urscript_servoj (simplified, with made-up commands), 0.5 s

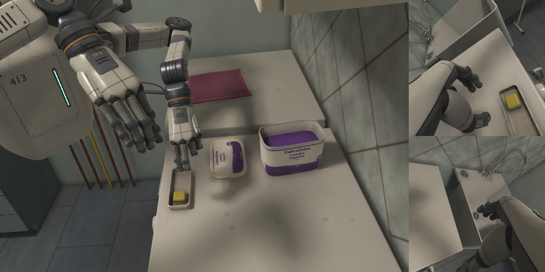R joints 115 13 -80 94 -102 98 -101, 441 37 376, 0 0 -100, 100 0 0, 96, tips 15 -12 123, 21 106 124, 4 106 125, -13 107 122, -28 104 102. L joints -10 77 -3 138 65 -51 11, 343 191 135, 4 -3 -100, -79 61 -5, 44, tips 15 -17 124, 23 -76 125, 6 -76 125, -10 -40 65, -21 -39 59. Torso joints 640. Camera 876 -173 690, -61 51 -61, 70 71 -11
right: servoj([2.0013, 0.2290, -1.3976, 1.6431, -1.7724, 1.7074, -1.7586])
right: rq_move(0)
right: set_thumb([0.015, -0.012, 0.123])
right: set_index([0.021, 0.106, 0.124])
right: set_middle([0.004, 0.106, 0.125])
right: set_ring([-0.013, 0.107, 0.122])
right: set_little([-0.028, 0.104, 0.102])
left: servoj([-0.1721, 1.3511, -0.0492, 2.4017, 1.1276, -0.8960, 0.1991])
left: rq_move(138)
left: set_thumb([0.015, -0.017, 0.124])
left: set_index([0.023, -0.076, 0.125])
left: set_middle([0.006, -0.076, 0.125])
left: set_ring([-0.010, -0.040, 0.065])
left: set_little([-0.021, -0.039, 0.059])
set_torso([0.640])

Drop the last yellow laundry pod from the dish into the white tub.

right: servoj([2.0002, 0.2300, -1.3980, 1.6451, -1.7730, 1.7065, -1.7575])
left: servoj([-0.1078, 1.1850, -0.2941, 2.3532, 0.9755, -0.8669, 0.0572])
left: rq_move(137)
left: set_thumb([0.015, -0.016, 0.124])
left: set_index([0.023, -0.075, 0.125])
left: set_ring([-0.010, -0.041, 0.065])
